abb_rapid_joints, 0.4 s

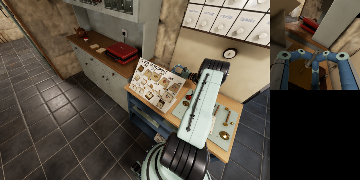R joints 74 64 74 98 84 -50, 377 -562 976, 99 11 -11, 11 -99 1, 7, tips 0 -16 132, 7 6 131, -7 6 130. Torso joints 281. Base. Camera 32 160 1529, 51 -42 -75, -64 -77 0
MoveAbsJ [74.1,64.1,73.9,97.9,84.4,-50.0], vmax, fine, tool0;
g_MoveTo 6.9;
Set_thumb [0.0,-15.6,132.4];
Set_index [7.2,5.9,130.6];
Set_middle [-7.4,5.7,130.4];
Set_torso [281.0];
Set_base [0.0,0.0,0.0];

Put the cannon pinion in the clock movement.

MoveAbsJ [70.9,68.9,69.6,106.2,89.1,-50.8], vmax, fine, tool0;
g_MoveTo 0.0;
Set_thumb [0.0,-9.7,128.6];
Set_index [3.9,1.7,127.2];
Set_middle [-3.8,1.7,127.5];
Set_base [0.0,-0.1,0.0];
